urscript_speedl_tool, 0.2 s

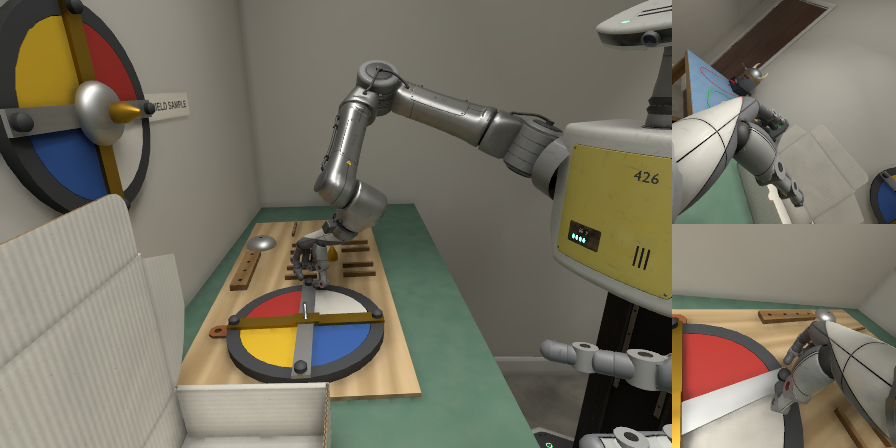R -81 413 760, -20 97 -15, -71 -4 71, 18, tips 16 27 122, 18 74 124, 7 47 77, -11 44 68. L 157 203 204, -94 -2 33, 33 9 94, 104, tips 9 10 133, 25 -112 135, 6 -113 135, -11 -113 131. Base. Camera 452, -1 34 94, 100 4 0

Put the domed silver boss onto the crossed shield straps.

speedl(in_tool([0.013, 0.007, -0.058, 0.00, 0.00, 0.00]), a=5) # right
rq_move(212) # right
set_thumb([0.000, 0.000, 0.000]) # right
set_index([0.000, 0.000, 0.000]) # right
set_middle([0.000, 0.000, 0.006]) # right
set_ring([0.000, 0.001, 0.007]) # right
speedl(in_tool([0.000, 0.000, 0.000, 0.00, 0.00, 0.00]), a=5) # left
rq_move(0) # left
set_thumb([0.000, 0.000, 0.000]) # left
set_index([0.000, 0.000, 0.000]) # left
set_middle([0.000, 0.000, 0.000]) # left
set_ring([0.000, 0.000, 0.000]) # left
set_base([0.000, 0.000, 0.00])
